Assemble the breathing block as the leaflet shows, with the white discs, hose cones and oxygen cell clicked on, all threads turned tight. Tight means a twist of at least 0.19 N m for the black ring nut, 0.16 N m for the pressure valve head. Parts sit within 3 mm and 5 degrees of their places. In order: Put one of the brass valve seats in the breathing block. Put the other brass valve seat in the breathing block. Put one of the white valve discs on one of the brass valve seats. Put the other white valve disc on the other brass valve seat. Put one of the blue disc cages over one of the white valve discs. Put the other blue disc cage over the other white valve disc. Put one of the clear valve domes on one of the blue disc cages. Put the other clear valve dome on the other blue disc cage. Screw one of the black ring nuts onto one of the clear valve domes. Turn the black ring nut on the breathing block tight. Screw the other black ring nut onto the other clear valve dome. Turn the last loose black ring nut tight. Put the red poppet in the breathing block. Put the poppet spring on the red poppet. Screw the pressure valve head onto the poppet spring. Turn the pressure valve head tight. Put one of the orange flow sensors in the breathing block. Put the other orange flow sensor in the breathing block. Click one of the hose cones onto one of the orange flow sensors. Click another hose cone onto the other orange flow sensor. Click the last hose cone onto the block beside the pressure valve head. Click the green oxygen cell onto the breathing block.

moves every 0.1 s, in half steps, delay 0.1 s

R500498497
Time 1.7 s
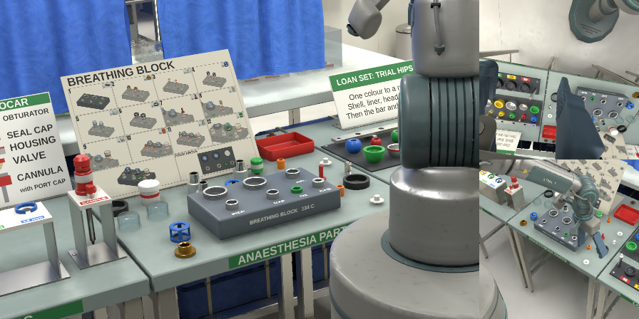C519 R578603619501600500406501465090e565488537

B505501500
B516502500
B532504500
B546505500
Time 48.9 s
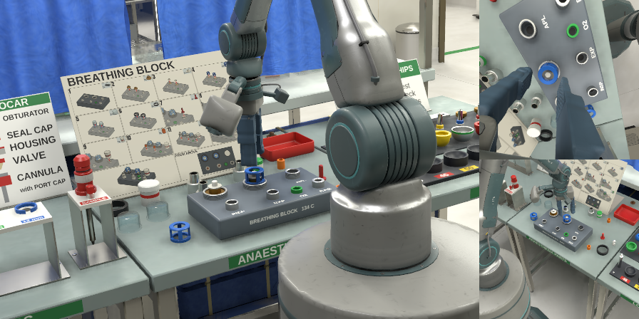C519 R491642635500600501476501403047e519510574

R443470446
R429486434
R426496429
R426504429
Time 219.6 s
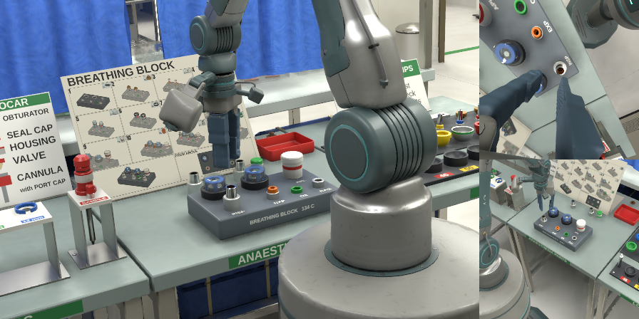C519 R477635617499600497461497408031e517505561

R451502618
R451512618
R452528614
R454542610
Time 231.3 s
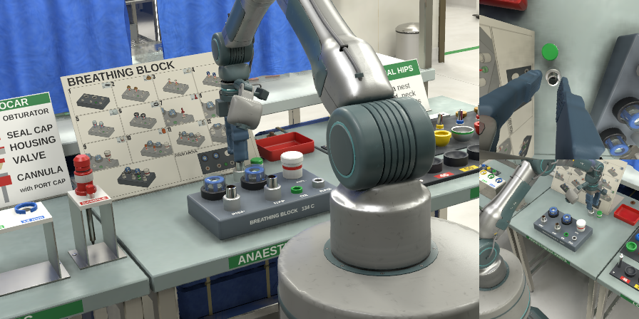C519 R486657680502600497529497404031e513541605

R501518498
R501522498
R500520500
R500514500
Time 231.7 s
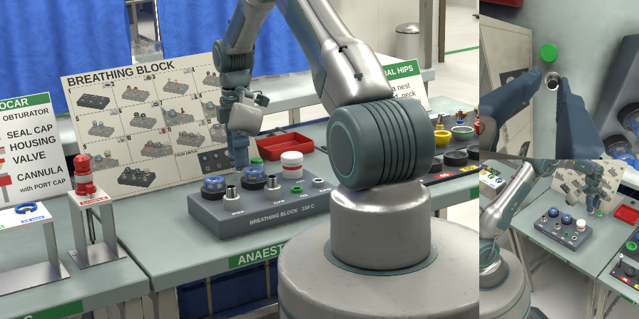C519 R486661679502600497529497404031e512543606

R500506500
R500502497
hold
R501498498500500500469
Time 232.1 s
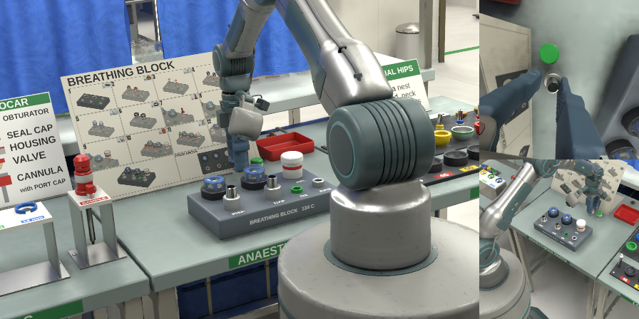C519 R486664680502600497529497404031e512544607

hold
hold
hold
hold
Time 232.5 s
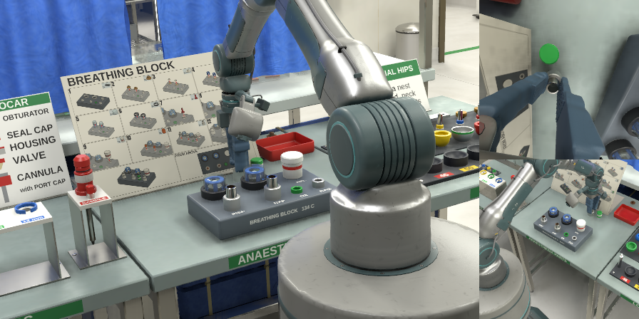C519 R486664680502600497529497404020e512544607

hold
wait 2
R500488497
R501474496500502500500
R505452494502504501500
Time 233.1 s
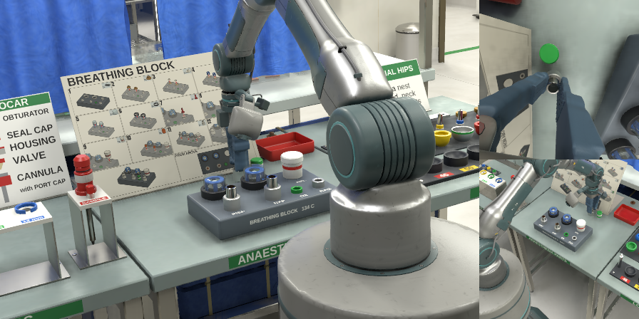C519 R486663680502600497529497404020e512544607

R511436485502508501500
R525424469500518500500
R540422452498530499500
R554422436498540499500
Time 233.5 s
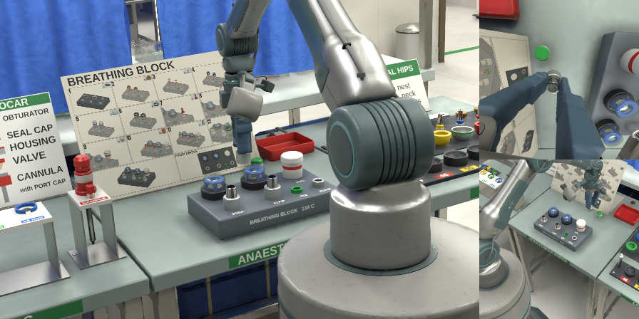C519 R488652677501600498522498402020e515535601

R562424424498548499500
R567434418500552500500
R571446416497554500500
R575466411497556500500
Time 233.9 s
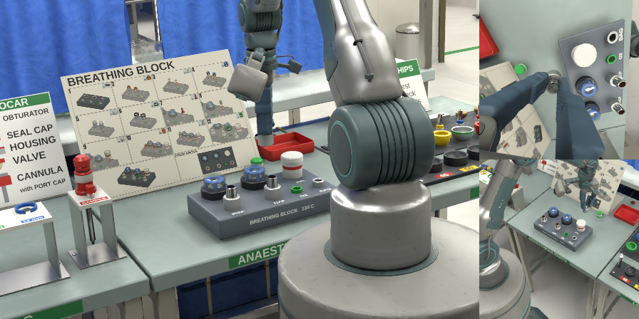C519 R502635660500600498484498401020e523518587

R576484409498558499500
R573508410498558499500
R567526418498552499500
R553544437498542499500
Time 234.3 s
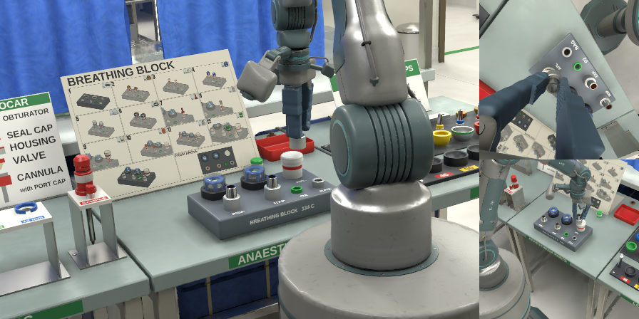C519 R518634642498600498446497416020e532507572

R537550455498528499500
R520542475498516499500
R509526487
R502510494
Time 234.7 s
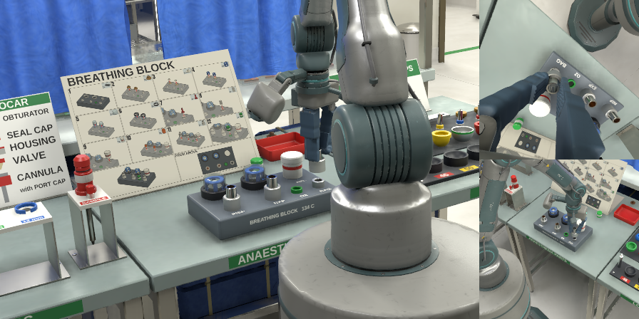C519 R524643634498600498431497428020e535507572

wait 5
R498498499
hold
hold
hold
hold
R501500498
R501504498
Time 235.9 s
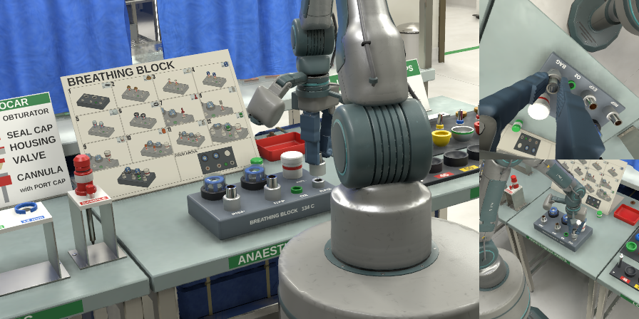C519 R524644634498600498431497427020e534507573

R500506497
R500508497
R500508497
R500508497
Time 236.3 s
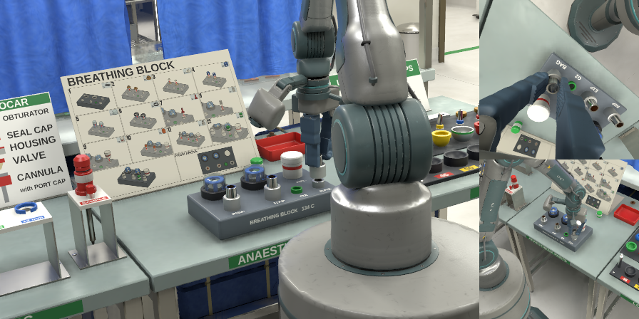C519 R524646634498600498431497427020e534508574

R500508497
R500508497502500501500
R501508498
R501508498
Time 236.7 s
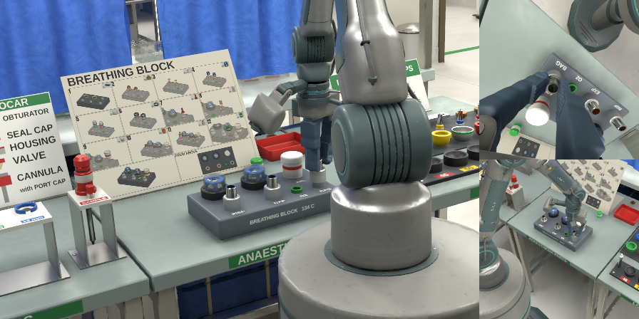C519 R524648634498600498431497427020e534509575

R500508497
R500506497
R500502497
R500500500
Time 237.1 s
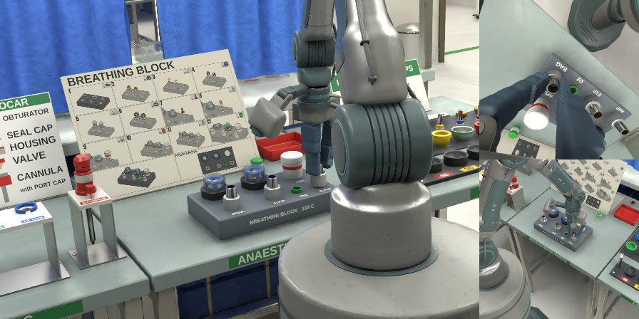C519 R524650634498600498431497427020e534510577

hold
hold
hold
R500506497
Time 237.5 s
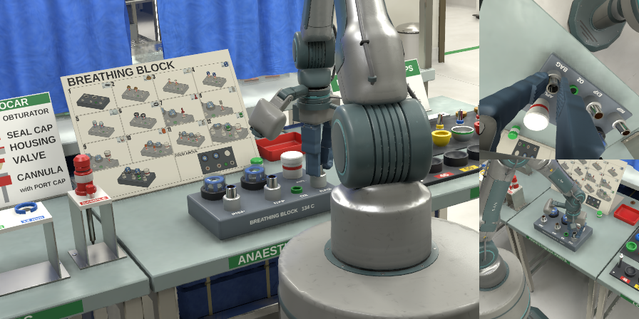C519 R525651634498600498431497427020e534510577

R500514497
R500516497
R500522497
R500524497
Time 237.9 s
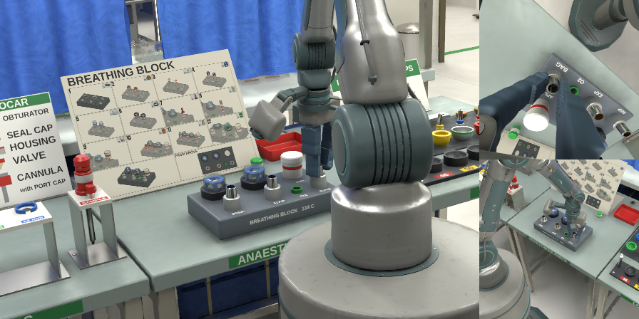C519 R524651634498600499431498427020e534510578

R500526497
hold
hold
R498514499
R500506497
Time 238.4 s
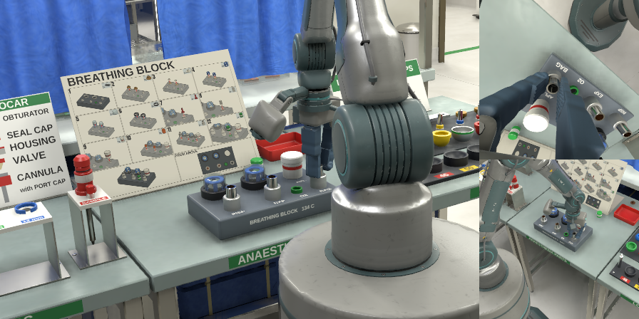C519 R525651634498600499431497428020e534510578

R500500497
R500498497497500500510
R500496497499500502508
R498496499500500500500
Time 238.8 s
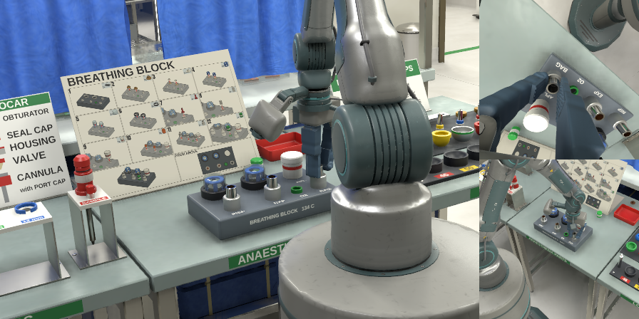C519 R524651634498600498431497428028e534510578

hold
R501498498
hold
R501498498
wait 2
R500486497
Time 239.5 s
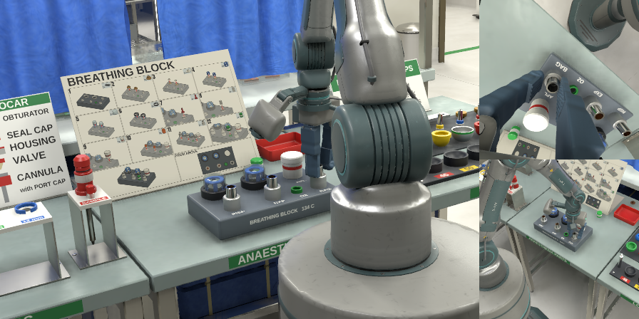C519 R524651634498600498431497428028e534510578

R500472497
R500448497
R496432502
R486426519
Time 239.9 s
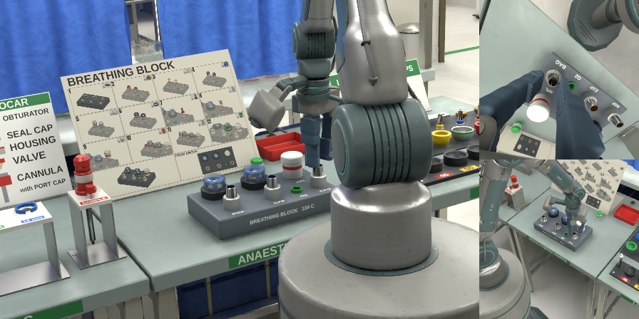C519 R524644634498600498431497428028e534508574

R473434540500500500509
R459454567
R447474587501500498500
R438492599
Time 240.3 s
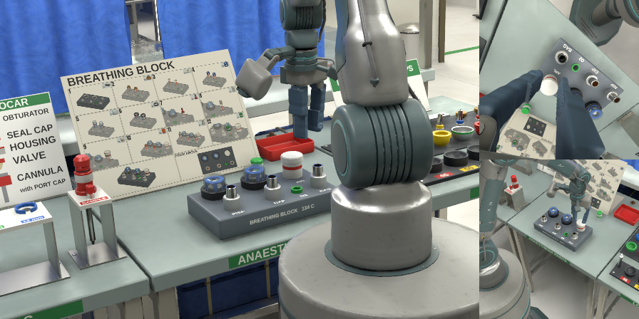C519 R518632644498600498431497428037e533506571

R436504602501500498500
R437520600503500500500
R439534597504500498500
R443548592
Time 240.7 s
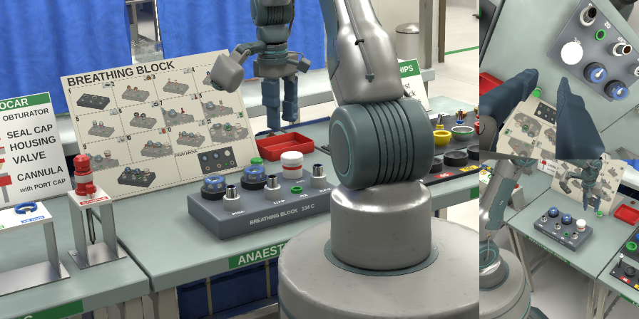C519 R505635666499600498431499428037e526517586

R445558589
R454564578504500501500
R464566560
R479562536
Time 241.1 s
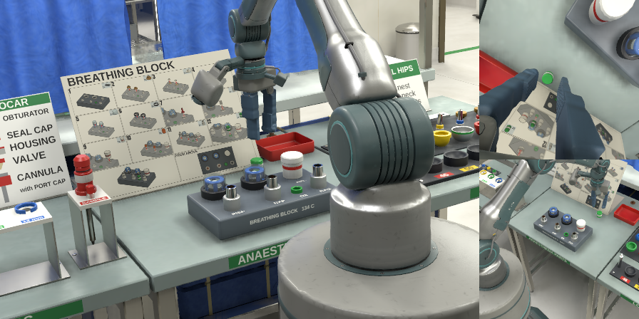C519 R494647683501600499431500428037e519534602

R490556517
R496542505
R498528499
hold
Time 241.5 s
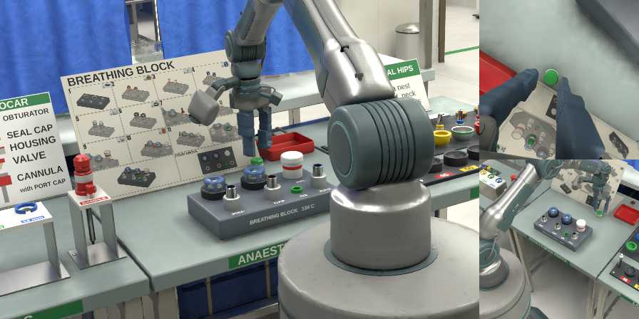C519 R492658687500600500431500428037e516543608

R501502498
R501498498
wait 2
R501500498
R501506498
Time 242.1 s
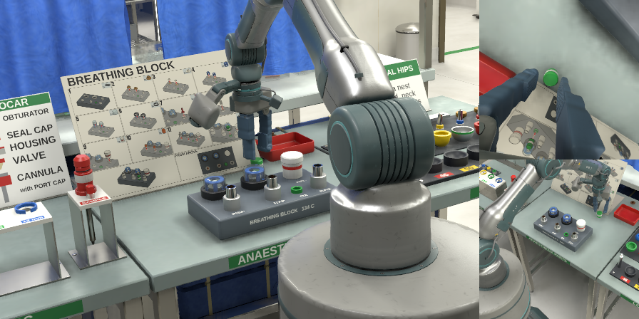C519 R492659687500600501431500428037e516544608

R501516498
R501522498
R501526498
R501522498501500498500
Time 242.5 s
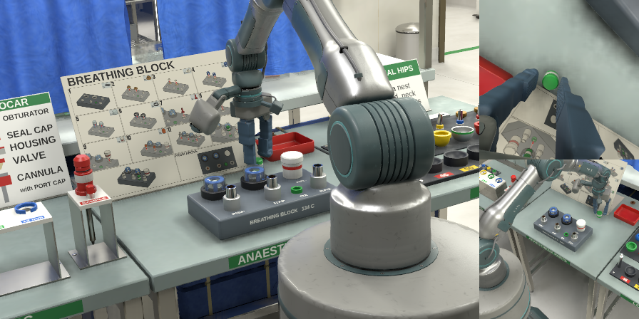C519 R492663687500600501431500428037e516546609

R501516498
R501508498
R503502500
hold
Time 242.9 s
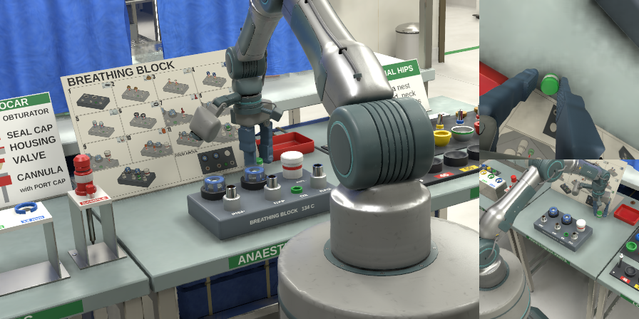C519 R492667687501600501431501428037e515548611

hold
R500498497500500500463
hold
hold
hold
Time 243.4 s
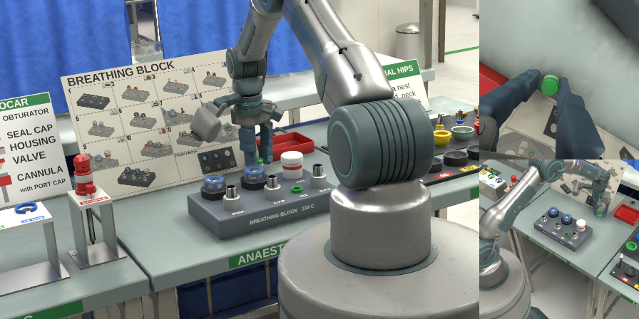C519 R492667688501600501431501428028e515548611

hold
hold
R501486498
R500470497500498500500
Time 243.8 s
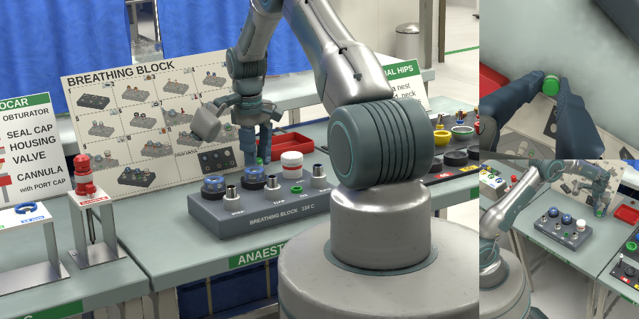C519 R492667687501600501431501428027e515548611

R504448488500496500500
R508432476500492500500
R518420451500482500500
R527418426497470500500
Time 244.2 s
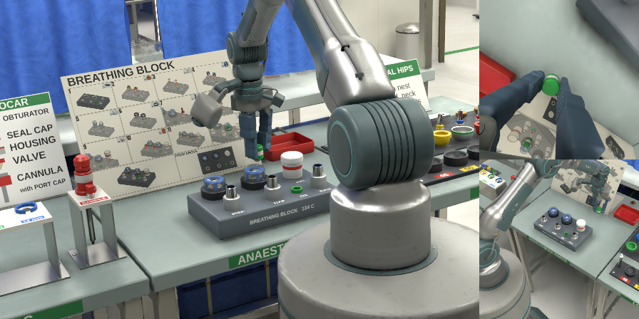C519 R493656685501600501434501425027e516541607

R534420406497462500500
R539424395497458500500
R542434387498456499500
R545446384498454499500
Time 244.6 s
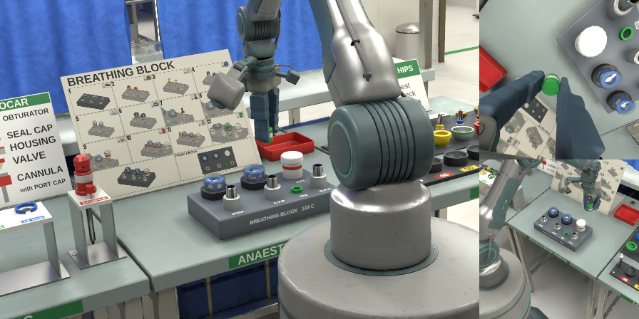C519 R500640665500600501458501409027e522522591

R545468380496452499500
R547490378496450499500
R543522386498454499500
R537546401498460499500
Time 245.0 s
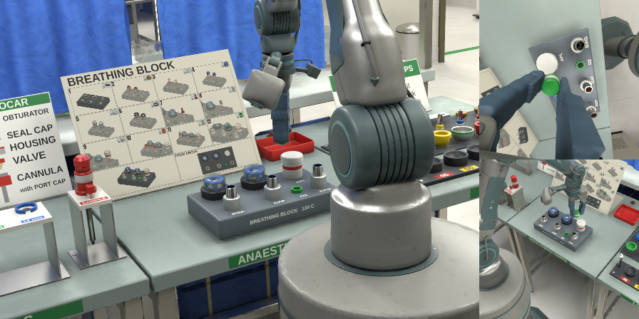C519 R510635641500600500491500400027e528508573

R527564426498470499500
R518568451498480499500
R510552473
R504530488
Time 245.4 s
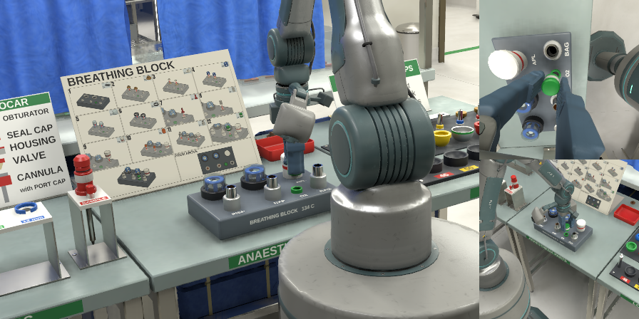C519 R515648627500600500511500401027e529507570

R501510496500500500500
hold
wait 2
R501498498
R501502498
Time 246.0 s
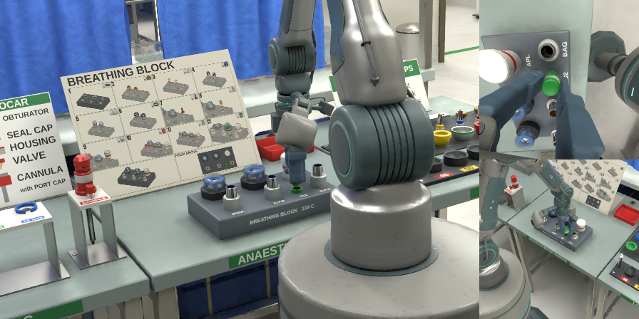C519 R515651626500600500511500401027e529508573

R501504498
R500506500
R500506500
R501506498
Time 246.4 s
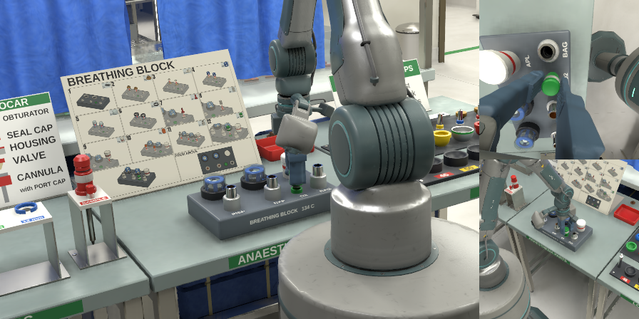C519 R515652626500600500511500401027e528509574

R501504498
R500504500
hold
hold
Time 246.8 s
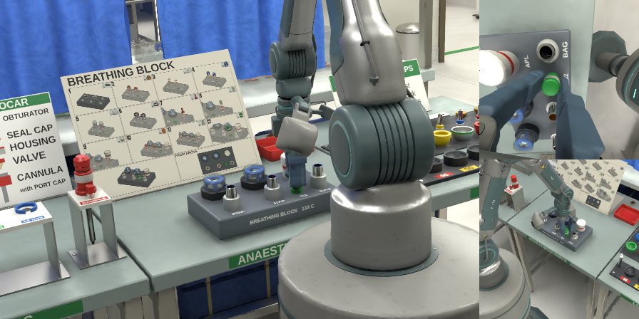C519 R515653626500600500511500401027e528509575

hold
R501506498
R501512498
R501514498
R500514500
